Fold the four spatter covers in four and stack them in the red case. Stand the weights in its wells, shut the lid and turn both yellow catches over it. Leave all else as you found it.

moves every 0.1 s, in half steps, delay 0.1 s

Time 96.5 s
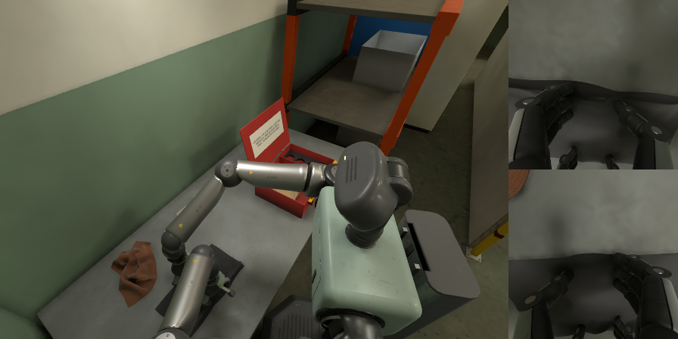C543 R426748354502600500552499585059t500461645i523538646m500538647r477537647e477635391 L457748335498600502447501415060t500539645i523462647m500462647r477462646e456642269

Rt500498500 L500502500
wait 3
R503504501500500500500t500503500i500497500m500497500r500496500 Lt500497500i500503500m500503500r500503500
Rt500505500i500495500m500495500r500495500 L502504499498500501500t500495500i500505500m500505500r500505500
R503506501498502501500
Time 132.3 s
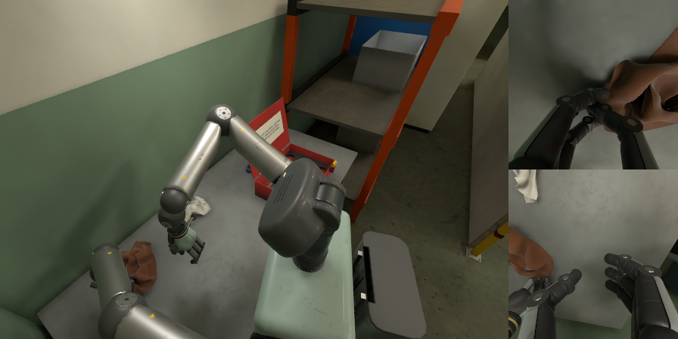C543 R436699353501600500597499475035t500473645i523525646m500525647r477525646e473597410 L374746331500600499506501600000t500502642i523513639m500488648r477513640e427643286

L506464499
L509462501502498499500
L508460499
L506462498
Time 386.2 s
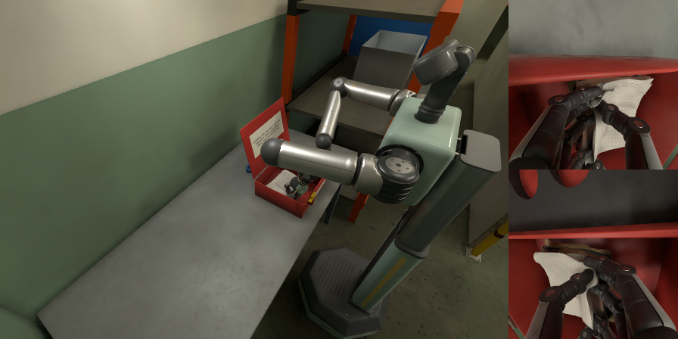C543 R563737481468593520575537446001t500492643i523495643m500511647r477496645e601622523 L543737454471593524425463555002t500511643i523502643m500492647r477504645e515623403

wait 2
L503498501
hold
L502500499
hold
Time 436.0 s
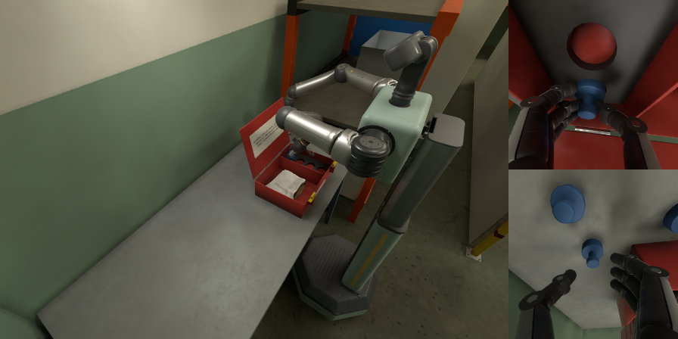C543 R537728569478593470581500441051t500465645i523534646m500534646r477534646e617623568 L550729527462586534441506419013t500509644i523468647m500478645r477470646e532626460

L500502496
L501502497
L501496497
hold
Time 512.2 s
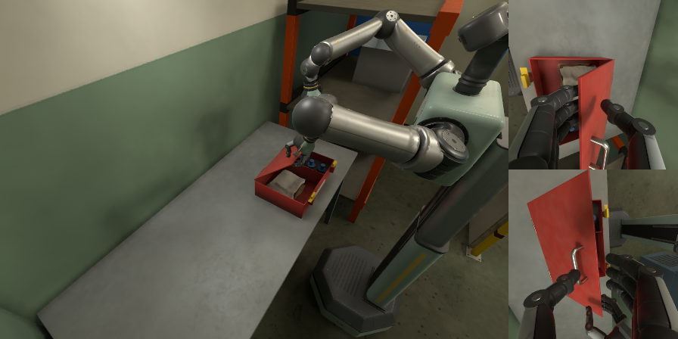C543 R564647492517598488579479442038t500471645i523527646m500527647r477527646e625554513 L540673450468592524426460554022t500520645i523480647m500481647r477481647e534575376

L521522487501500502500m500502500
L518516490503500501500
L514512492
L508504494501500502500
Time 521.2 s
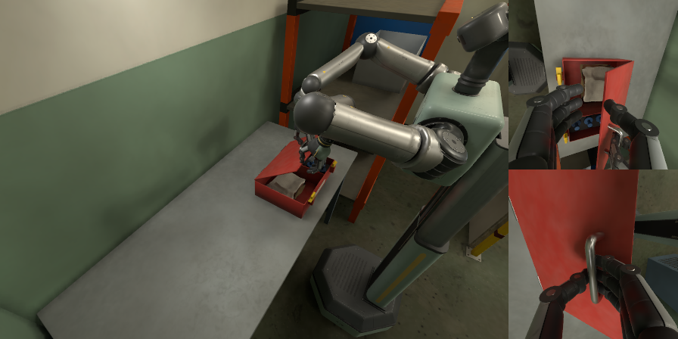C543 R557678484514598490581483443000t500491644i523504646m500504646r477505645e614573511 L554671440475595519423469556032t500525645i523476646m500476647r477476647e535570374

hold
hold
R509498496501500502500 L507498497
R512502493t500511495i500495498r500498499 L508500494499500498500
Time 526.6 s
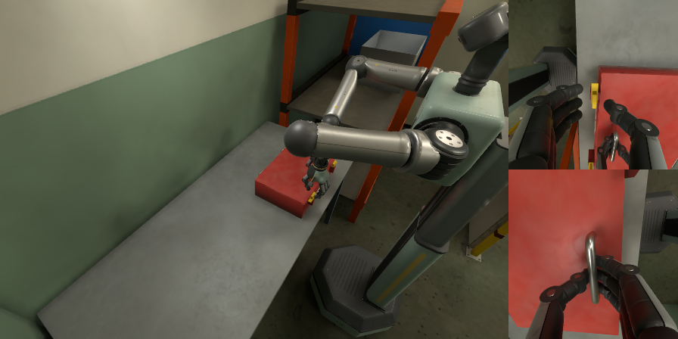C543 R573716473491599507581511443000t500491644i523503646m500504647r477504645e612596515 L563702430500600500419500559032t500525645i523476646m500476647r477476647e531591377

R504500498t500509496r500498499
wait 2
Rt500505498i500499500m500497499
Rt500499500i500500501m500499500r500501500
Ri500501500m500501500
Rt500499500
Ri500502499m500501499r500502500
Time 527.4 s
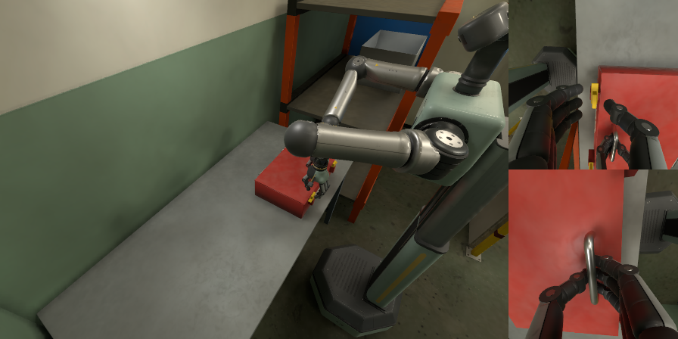C543 R573716473491599507581511443000t500490644i523502646m500506647r477503644e612596515 L563702430500600500419500559032t500525645i523476646m500476647r477476647e531591377

Rt500499500i500502500m500501500r500502500
Rt500495499i500506500m500505499r500506500
Rt500489500i500513501m500510500r500510502
Rt500487500i500515501m500513500r500514502
Rt500487501i500515501m500513500r500514502
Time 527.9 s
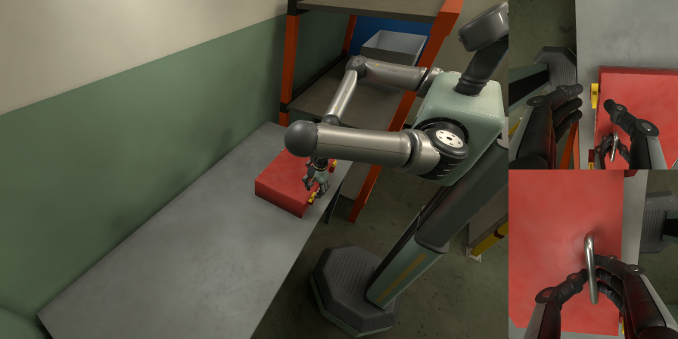C543 R573716473491599507581511443010t500484644i523510646m500512647r477510645e612596515 L563702430500600500419500559032t500525645i523476646m500476647r477476647e531591377

Rt500492501r500511501
Rt500497500i500506500
Rt500499500
hold
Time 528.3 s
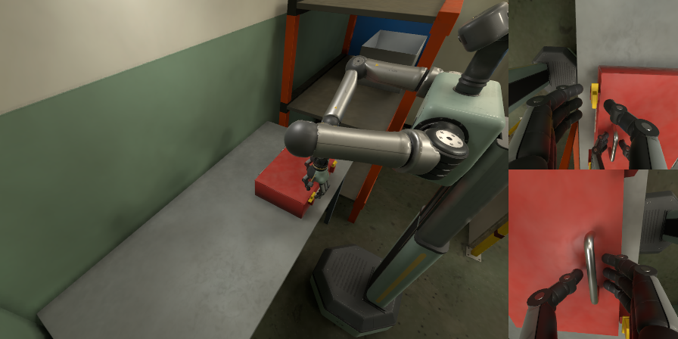C543 R573716473491599507581511443030t500475645i523523647m500523647r477523647e612596515 L563702430500600500419500559032t500525645i523476646m500476647r477476647e531591377

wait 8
R502500499
hold
R502498499
hold
hold
R503490501
R504480500
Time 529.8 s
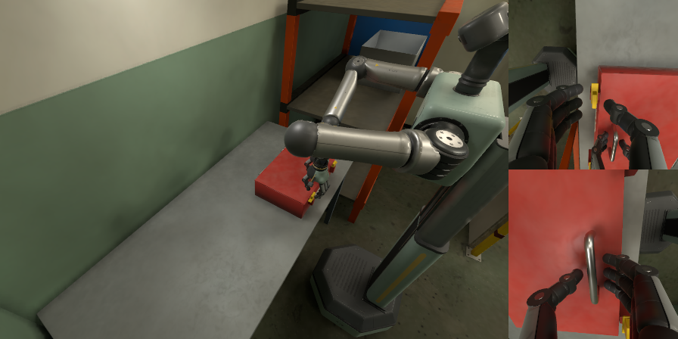C543 R573716473491599507581511443030t500475645i523523647m500523647r477523647e612596515 L563702430500600500419500559032t500525645i523476646m500476647r477476647e531591377

R506470499
R510464498
R515464505
R524468511499500498500
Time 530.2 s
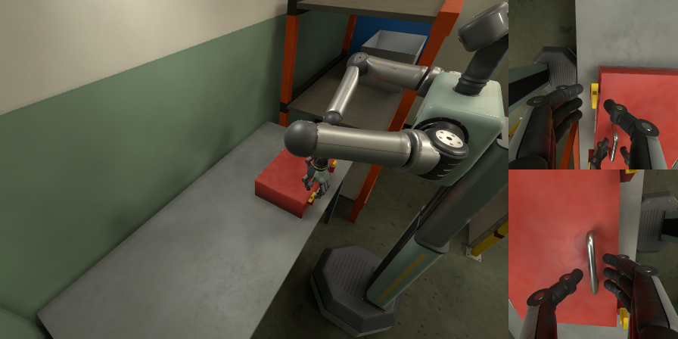C543 R574709473491599507581511443030t500475645i523523647m500523647r477523647e613591517 L563702430500600500419500559032t500525645i523476646m500476647r477476647e531591377

R533474516
R538480523497500497500
R541484526496500495500
R541486524498500494500
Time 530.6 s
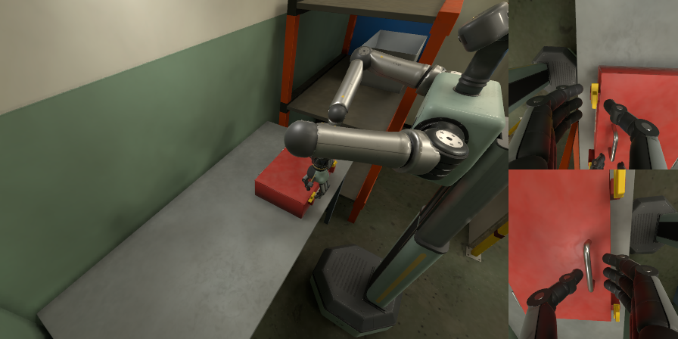C543 R581704477493600505581509442030t500475645i523523647m500523647r477523647e619588524 L563702429500600500419500559032t500525645i523476646m500476647r477476647e531591377

R541488524498500496500e525484524
R542490523498500496500
R541494524497500497500
R541498526497500497500
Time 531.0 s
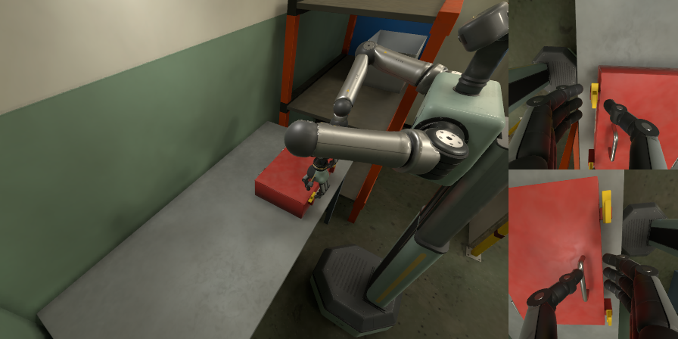C543 R590702482496600503582505442030t500475645i523523647m500523647r477523647e626585530 L563702430500600500419500559032t500525645i523476646m500476647r477476647e531591377

R541502526498500496500
R541502526498500496500
R539502525498500496500
R539504525498500496500e537512530
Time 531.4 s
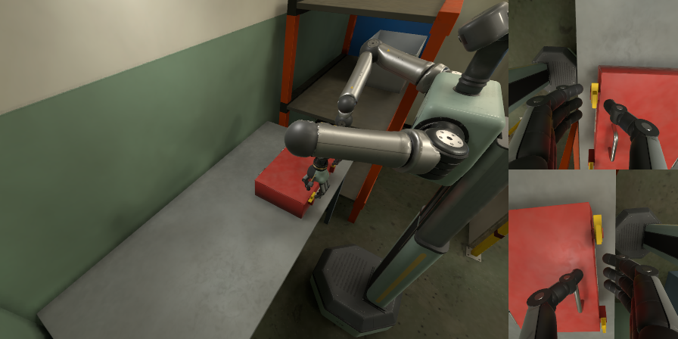C543 R598702488498600501582503442030t500475645i523523647m500523647r477523647e633585536 L563702430500600500419500559032t500525645i523476646m500476647r477476647e531591377

R535510520e537526532
R527516517e531526526
R518518512
R513516505499500498500
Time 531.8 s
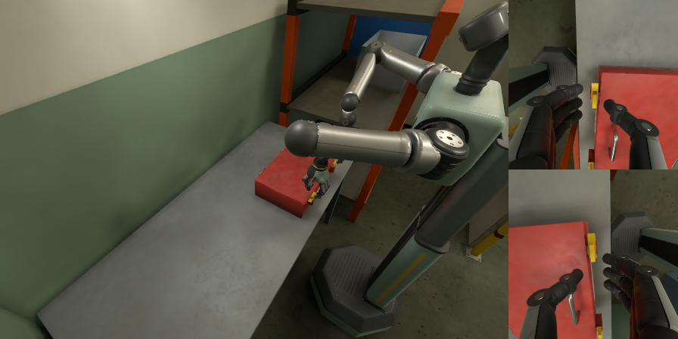C543 R605705492499600500582501442030t500475645i523523647m500523647r477523647e639590541 L564702430500600500419500559032t500525645i523476646m500476647r477476647e531591377

R507510501
hold
hold
hold
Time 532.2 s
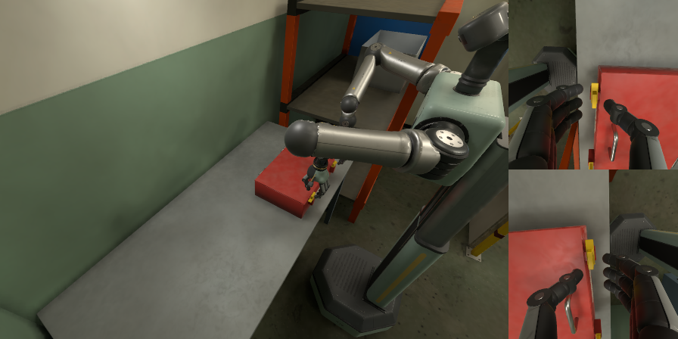C543 R606707493500600500582500442030t500475645i523523647m500523647r477523647e640591541 L564702430500600500419500559032t500525645i523476646m500476647r477476647e531591377

hold
hold
R499498498
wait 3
R502500499r500499500 L505502502t500497500i500503500m500503500r500503500
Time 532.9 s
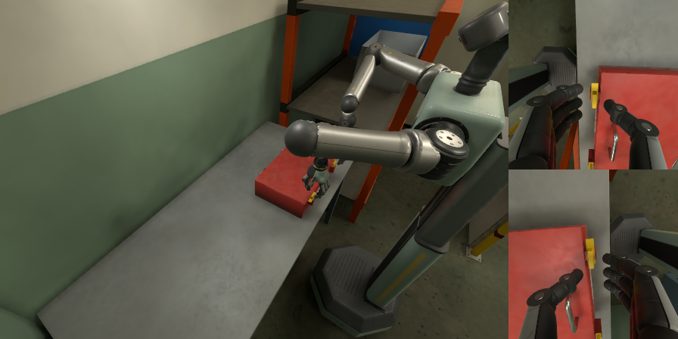C543 R606707492500600500582500442030t500475645i523523647m500523647r477523647e639591541 L563702430500600500419500559032t500525645i523476646m500476647r477476647e531591377

Rt500504499i500498499m500498499r500498499 L508504508t500495499i500501500m500502500r500503499
R502502499t500501500i500498500m500498500r500498500 L510508513500498500500t500498500r500502500
R500504500t500502500i500499500m500499500 L512510519i500502500m500502500r500501500
R499504498t500505499i500497500m500497500r500497500 L513512521500496500500
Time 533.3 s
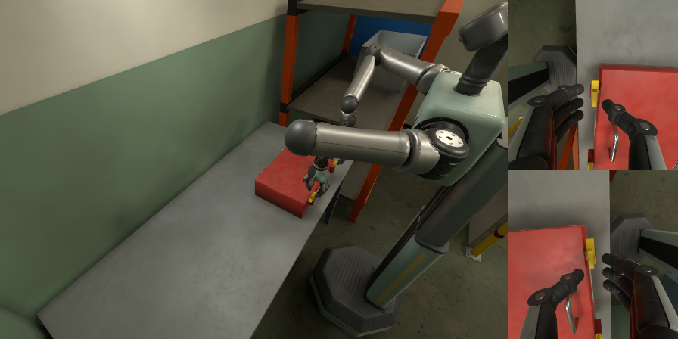C543 R606708493500600500582500442027t500477645i523521646m500521646r477521646e639591541 L565704432500600500419500558027t500522645i523478646m500478647r477479647e531593381

R499504498t500501500i500499500m500499500r500499500 L513512521
R499506498 L515514520500498500500
R499506498i500501500m500501500r500501500e504516505 L514516518500498500500
R499508498e507528506 L511518515
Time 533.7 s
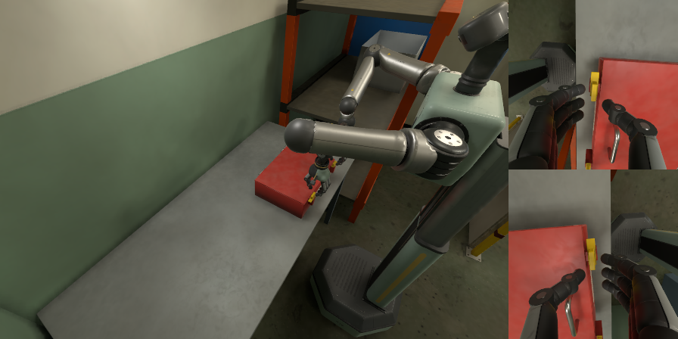C543 R605709492500600500582500442024t500479644i523520646m500520646r477520646e639592541 L567707437500600500418500557026t500523645i523479646m500479647r477479647e532595386

R502510499e507526506 L508518508e504510520
R501508497 L506516504
R501506497 L503512503
hold
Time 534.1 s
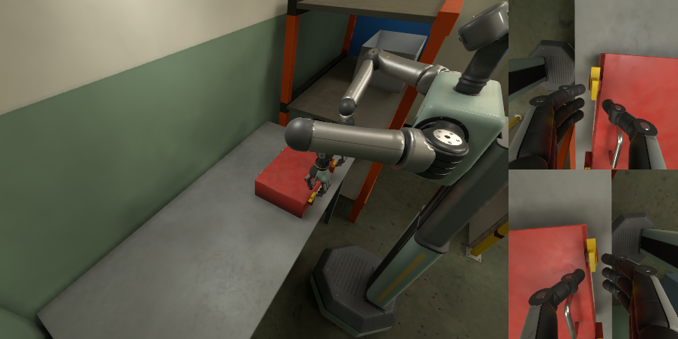C543 R605712492500600500582500442025t500478644i523521646m500521646r477521647e639597542 L569711439500600500417500557026t500523645i523479646m500479647r477479647e532598390

R501500497
hold
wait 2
R502502499 L501504497
R502506499 L501508497500498500500
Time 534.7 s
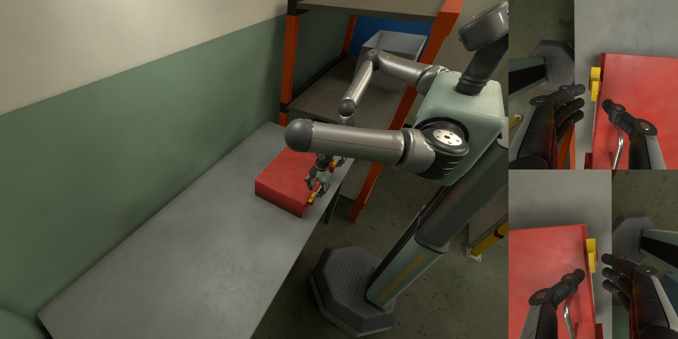C543 R605712492500600500582500442025t500478644i523521646m500521646r477521647e639597542 L569712439500600500418500557026t500523645i523479646m500479647r477479647e532598390

R502508499500502500500 L502508499
R502508499 L502508499
R502508499 L502508499
R501508497 L502508499
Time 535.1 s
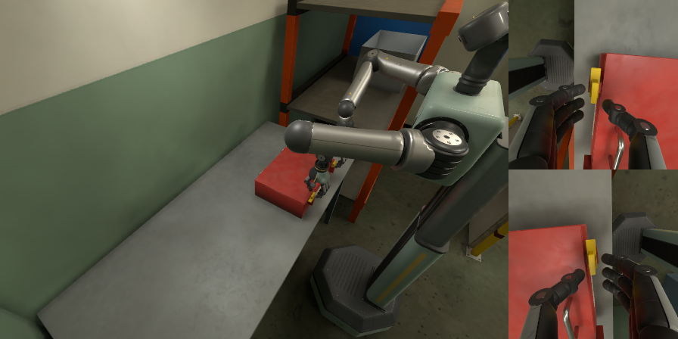C543 R605714492500600500581500442025t500478644i523521646m500521646r477521647e639599542 L569714439500600500417500556026t500523645i523479646m500479647r477479647e533600390

R501508497 L501508497
R502506499 L501510497
R502506499 L502510499
R502506499 L502508499
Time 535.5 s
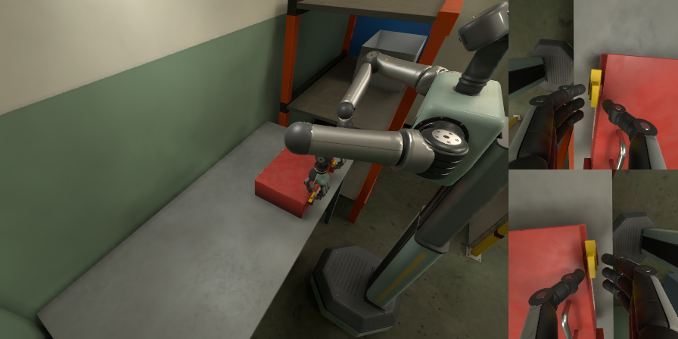C543 R605715492500600500581500442025t500478644i523521646m500521646r477521647e639600541 L569716438500600500417500556026t500523645i523479646m500479647r477479647e533601391

R502504499
hold
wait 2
Rt500502500i500497500m500497500r500497500 Lt500496500i500503500m500504500r500504500
Rt500504500i500496500m500496500r500495500 Lt500494500i500504500m500505500r500506500
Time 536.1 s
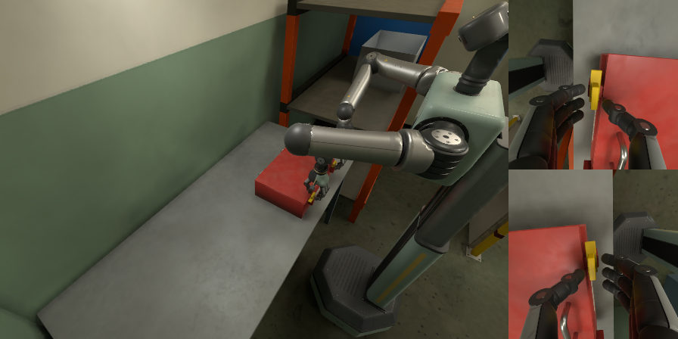C543 R605717492500600500581500442025t500478644i523521646m500521646r477521646e639601541 L569717439500600500417500556025t500522645i523480646m500480647r477479647e533602391

Ri500496500m500496500 Li500504500m500505500
Rt500504500i500496500m500496500r500495500 Lt500494500i500504500m500505500r500506500
Rt500504500i500496500m500496500r500495500 Lt500494500i500504500m500505500r500506500
Ri500496500m500496500r500495500 Lt500494500i500504500m500505500r500506500
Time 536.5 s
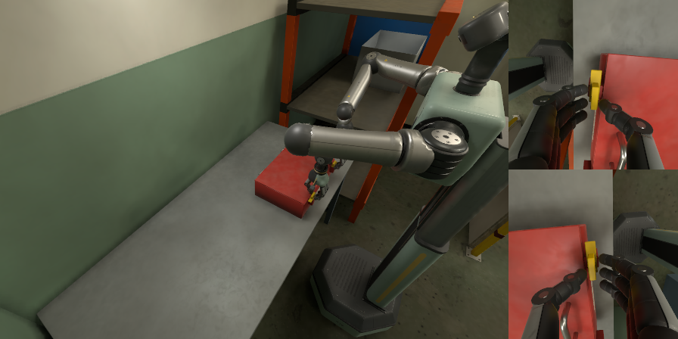C543 R605717492500600500581500442017t500482644i523517646m500517646r477516647e639601541 L569717439500600500417500556014t500517645i523484646m500485647r477485647e533602391

Rt500504500i500495500m500495500r500495500 Lt500494500i500504500m500505500r500506500
Rt500504500i500495500m500495500r500495500 Lt500499500i500504501m500505500r500506500
Ri500495500m500495500r500495500 Lt500500499i500504500m500503500r500506500
Rt500501500i500495500m500495500r500495500 Li500505500m500501499
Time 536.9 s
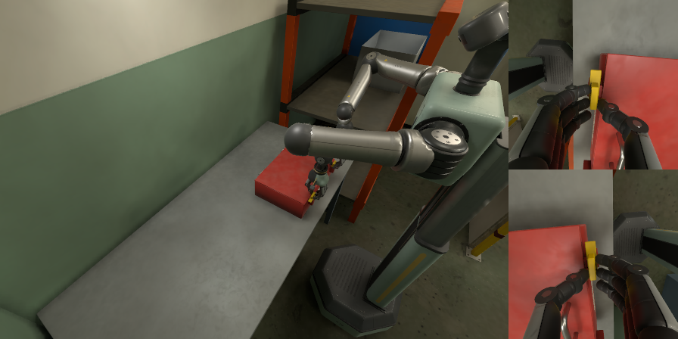C543 R605717493500600500581500442008t500486645i523511647m500511647r477509647e639601541 L568717439500600500417500556008t500514646i523488647m500489647r477493647e533602391

Rt500499500i500501500m500501500r500495500 Li500506499m500500499
Rt500504499i500498499m500498499r500499499 Lt500491497i500503499m500505498r500503498
Rt500512495i500495497m500495497r500496497 Lt500484493i500506497m500509497r500506496
Rt500518492i500491496m500490496r500494496 Lt500478490i500509495m500512496r500509495
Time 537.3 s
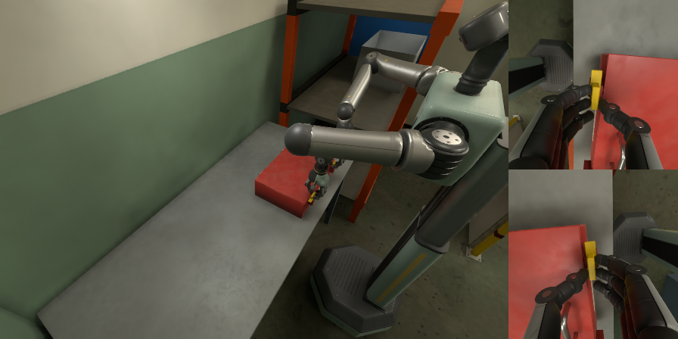C543 R605717493500600500581500442007t500487645i523511647m500511647r477505646e639601541 L569717438500600500417500556006t500513645i523490647m500490647r477497645e533602391

Rt500518492i500490496m500490496r500493497
Rm500489495 Lt500482491i500509496m500513495r500504498
Rm500488495 Lt500483492m500514494
Rm500487495
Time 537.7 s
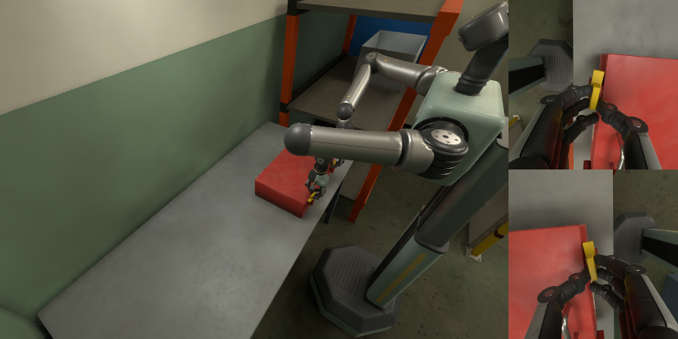C543 R605717493500600500581500441005t500489644i523509646m500512647r477499643e639601541 L568717439500600500417500556005t500511645i523491646m500489647r477504642e533602391

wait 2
R503498497501496502500 L504498498500504500500
R503498497501490502500 L504498498500510500500
R503498497500484500500 L504498498500516500500
R503498497500480500500 L504498498500520500500
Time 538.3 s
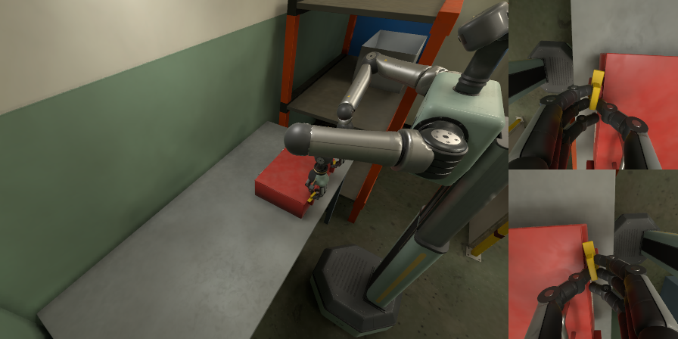C543 R605717492500600500585500447005t500489644i523509646m500512647r477499643e639601541 L569717438500600500421501561005t500511645i523491646m500489647r477504642e533602391

R505498496500478500500 L504498498501522502500
R505498496500476500500 L503498497501524502500
R503498497500476500500 L503498497500524500500t500484492m500515493
R503498497501476502500 L503498497500524500500
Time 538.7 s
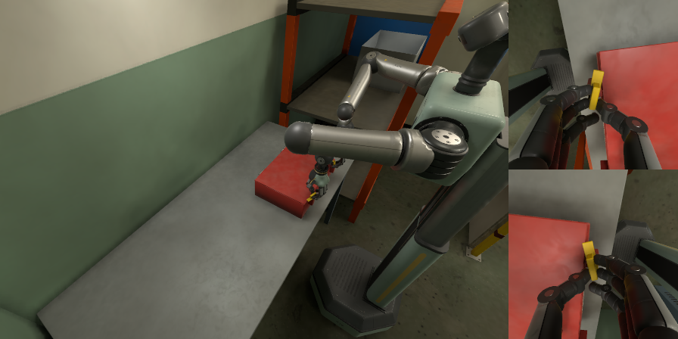C543 R605717492500600500593500463005t500489644i523509646m500512647r477499643e638600541 L569717438500600499433501574005t500511644i523491646m500488647r477504642e533601391

R503498497501474502500 L503498497503526501500
R503498497500474500500 L504498498503526501500
R503498497500476500500e509514507 L502498499500524500500
R503498497500476500500 L502498499500524500500
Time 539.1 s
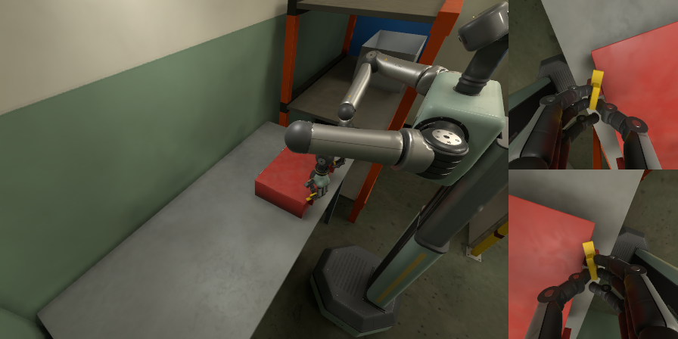C543 R606717492500600500598500481005t500489644i523509646m500512647r477499643e639601541 L569717438500600500448500585005t500510644i523490646m500488647r477504642e533600392

R504498498500476500500 L502498499501524502500
R503498497501474502500 L501498497501524502500
R503498497501474502500 L501498497500526500500
R503498497500476500500 L502498499500526500500e497510493
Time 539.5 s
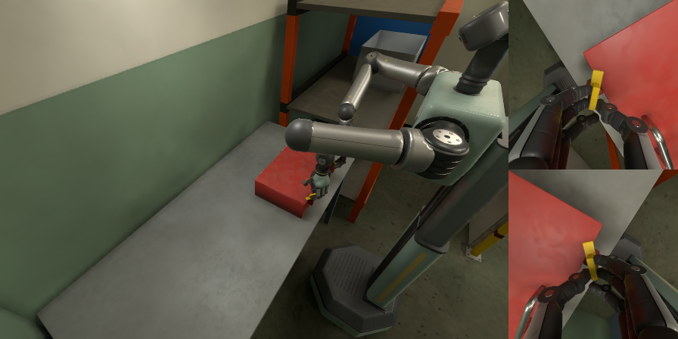C543 R606717492499600500600501498005t500489644i523509646m500512647r477499643e639601542 L570717437500600500463500593005t500510644i523490646m500488647r477504642e533599392

R503498497500476500500 L500498500503524501500
R503498497500474500500 L500498500503524501500
R503498497500476500500m500486494 L500498500500524500500t500485493m500517493
R504498498498476501500 L500498500500526500500
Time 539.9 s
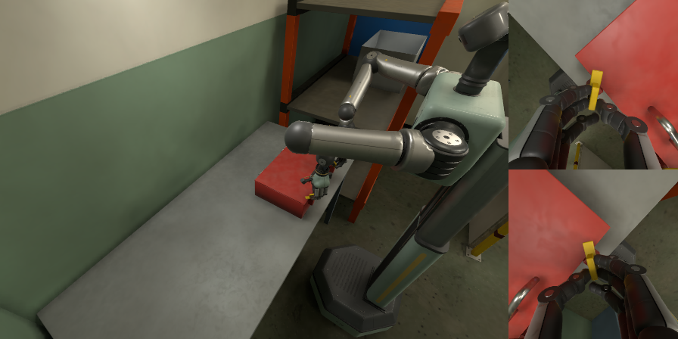C543 R607717492500600501598500518005t500489644i523509646m500512647r477499643e639600541 L570717437500600500483500598005t500510644i523490647m500488647r477504642e533600391

R503498497499476503500e508504503 L500498500501526502500
R501498497501476502500e509514505 L500498500503524501500
R501498497500474500500 L500498500502524499500
R501498497500474500500 L500498500502526499500
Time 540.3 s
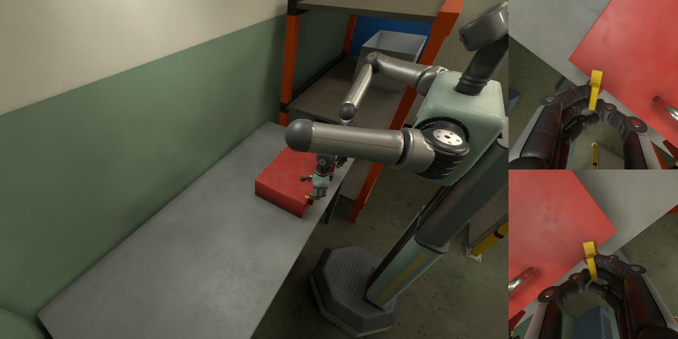C543 R607717492500600500593500537005t500490644i523509646m500512647r477499643e640601542 L570717436500600500502500600005t500510644i523489647m500488647r477504642e533599391

R501498497500476500500 L498498501501526502500
R501498497500476500500 L498498501501524502500e498508494
R502498499499476503500 L499498503502524499500e497518484
R501498497499474503500 L499498503502524499500
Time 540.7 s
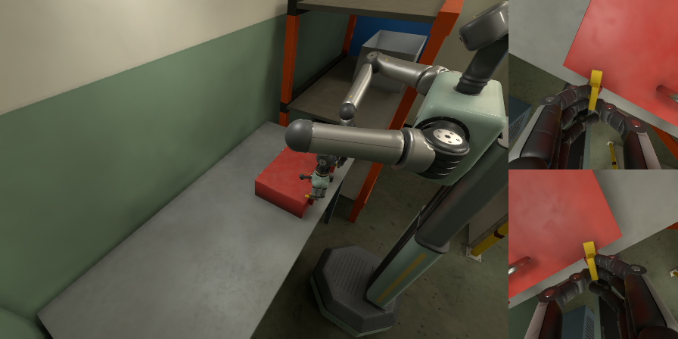C543 R608717493499600500585500553005t500490644i523510646m500512647r477499643e640600542 L570717435500600499520501598004t500510644i523489647m500488647r477504642e532600390

R501498497500474500500 L499498503503526501500
R501498497500476500500 L499498503503526501500t500486493i500511495m500518492
R501498497500476500500 L499498503503524501500
R501498497500478500500 L497498503502520499500
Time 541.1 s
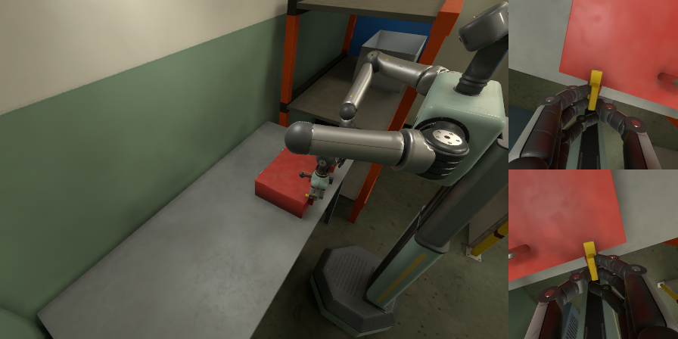C543 R608717493500600500574500568005t500490644i523510646m500512647r477499643e640600542 L570717435500600500538500593004t500510644i523489647m500488647r477504642e532600390

R501498497499484503500 L498498505500516500500
R501498497499488503500t500513493i500490496m500484493e511510506 L498498505501514502500
R501498497498492501500
hold
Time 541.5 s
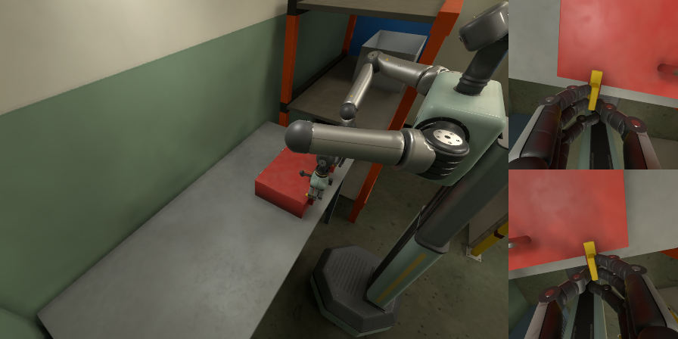C543 R608717493499600500567500574005t500490644i523510646m500512647r477499643e641600543 L569717434500600499547501588004t500510644i523489646m500488647r477504642e533599390

R500498496500500500500
hold
hold
Rt500510495i500492497m500488495 Lt500490495i500508497m500514494
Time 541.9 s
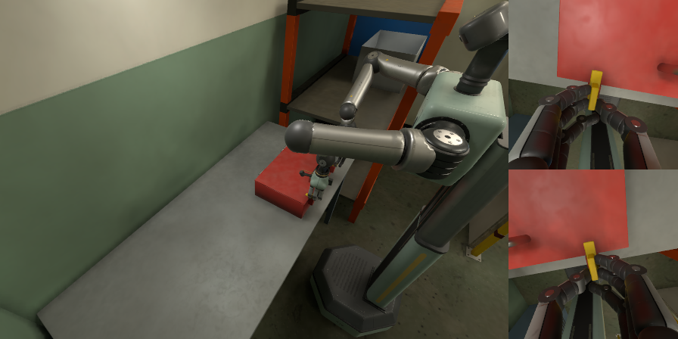C543 R608717493499600501567500574005t500490644i523510646m500513647r477499643e641601542 L569717434500600499547501588005t500510644i523489647m500487647r477504642e533599390

Rt500503499i500497499m500496499 Lt500497498i500503499m500505498
Rt500499500i500501500m500501500 Lt500501500i500499500m500500501
Rr500501500 Lm500499500r500499500
Rt500499500i500501500r500502500 L500498504502500499500t500501500r500498500
Rm500500499 Lt500502500i500500499m500501499
Rt500497500i500502500m500502500r500504501 Lt500504500i500499499m500499499r500496500
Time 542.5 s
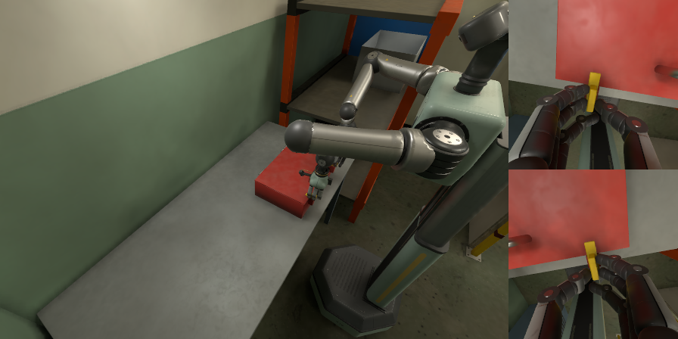C543 R608717493499600500567500574009t500489644i523513647m500515647r477500643e641600542 L569717435500600500547500588009t500511644i523486647m500484648r477502642e532599390

Rt500493500i500506499m500506499r500511502 Lt500507500i500494499m500496498r500489502
R502500499t500488501i500511499m500510499r500518503 Lt500510500i500490499m500492498r500482503
Rt500489501r500519503 Lt500511501i500489500m500489499r500481504
Ri500506500m500504500 Li500494500m500494500r500484503
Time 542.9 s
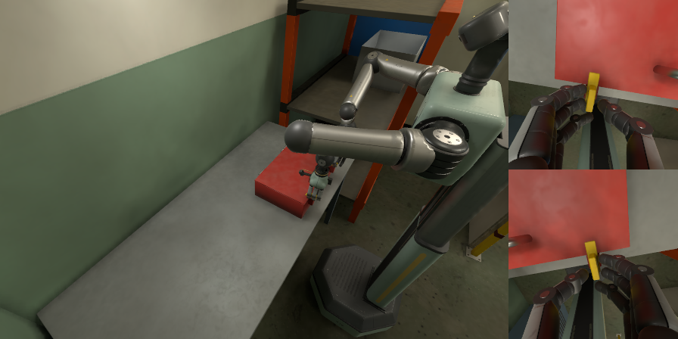C543 R608717493499600500567500574025t500480645i523521646m500523646r477515645e641601542 L569717436500600500547500588024t500519645i523478646m500477646r477488645e532599390

R502498499r500508501 Li500499501m500498501r500490502
Lt500503500m500502500r500494501
hold
Rm500499500 Li500501500m500502500
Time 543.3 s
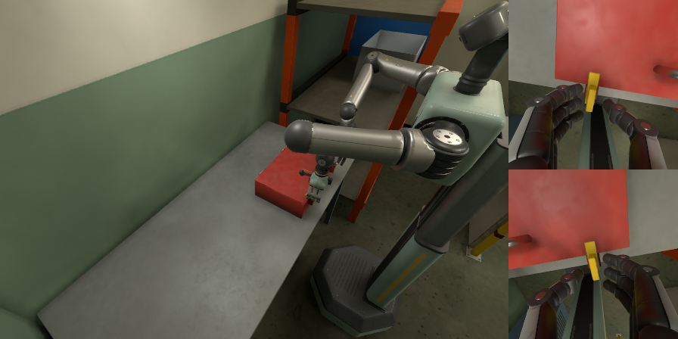C543 R608717493499600500567500574030t500476645i523523646m500523646r477522646e641601543 L569717435500600500547500588030t500524645i523477647m500477646r477478646e532599390

hold
Rr500501500
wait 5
L501500497
hold
hold
hold
R502490499t500496499i500503500m500503500r500503500 L502490499t500503500i500497500m500497500r500496500
R502480499t500493499i500507500m500507500r500507500 L501478497t500507500i500493500m500493500r500493500
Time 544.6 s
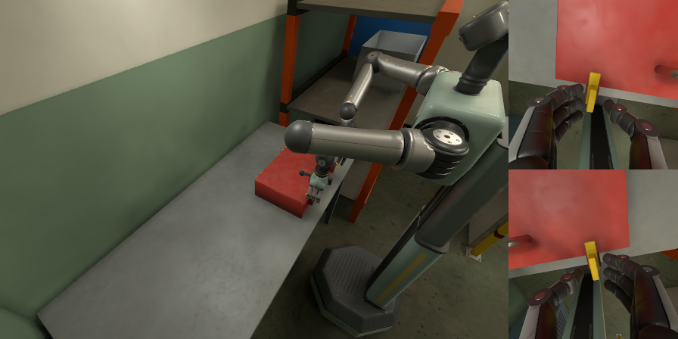C543 R608716493499600500567500574030t500476645i523523646m500523646r477523646e641600543 L569717435500600500547500588030t500525645i523477647m500477646r477478646e532599390

R502468499t500489500i500510500m500510500r500510500 L503468497t500510500i500490500m500490500r500490500
R503460501t500488500i500512500m500512500r500512500 L504460494498500501500t500512500i500489500m500488500r500488500
R504456500t500490500i500510500m500510500r500510500 L504456494t500510500i500490500m500490500r500490500
R506454499t500493500 L503454492498500501500i500494500
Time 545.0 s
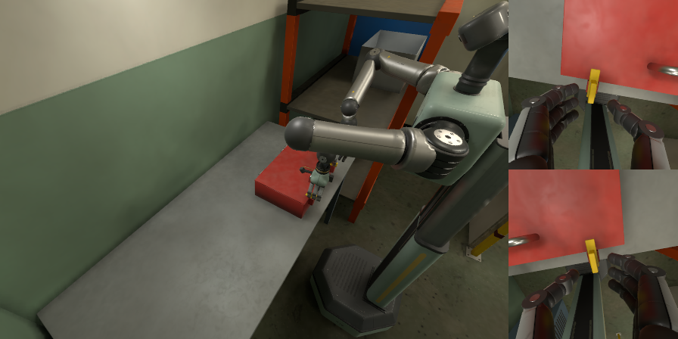C543 R608709493499600500567501574050t500466645i523533646m500533646r477533646e643595544 L569710435500600500546500589050t500534645i523467647m500467647r477467647e532593388

R513452499502500499500r500503500 L502452488t500504500m500497500
R515452500 L502452484
R517454499 L503454481
R517454499 L503454481
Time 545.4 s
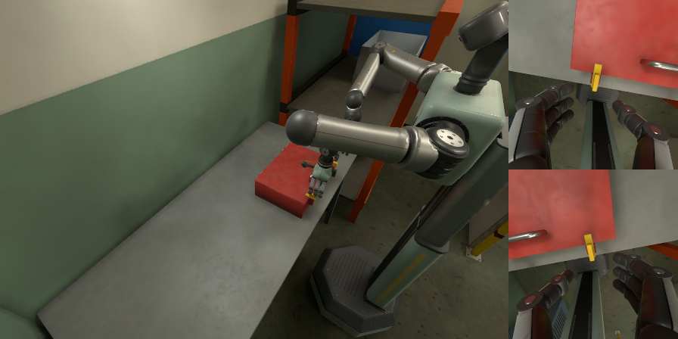C543 R611699493499600500567500574059t500461645i523538646m500538646r477538646e647588545 L569699432500600499546501589059t500539645i523463647m500462647r477462646e532586384

R518454501 L503454481
R518456501e520466502 L501454482
R518458501 L502456484
R515460500 L503460486
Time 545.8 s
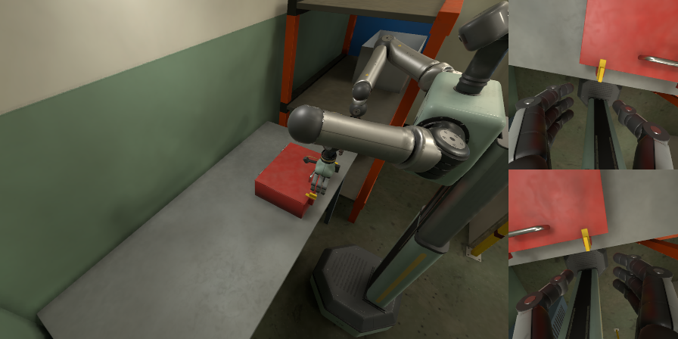C543 R614689493499600500567500574060t500461645i523538646m500538646r477538646e652581546 L570689429500600500546501589059t500539645i523463647m500462647r477462646e533580378

R513468499 L502468488
R510476498 L502476490
L502488495
hold
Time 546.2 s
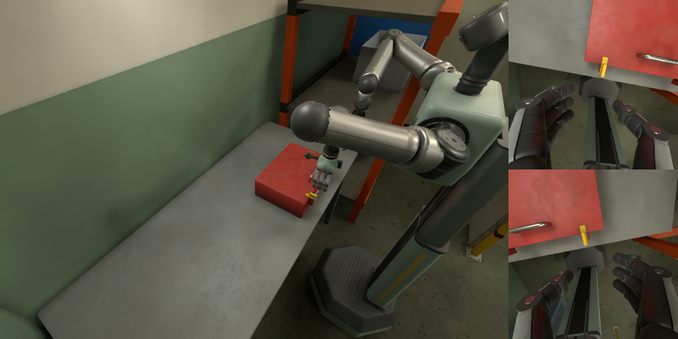C543 R616683493499600500567500574060t500461645i523538646m500538646r477538646e654578546 L570683427500600499546501589059t500539645i523463647m500462647r477462646e533576374

R502500499
hold
hold
hold
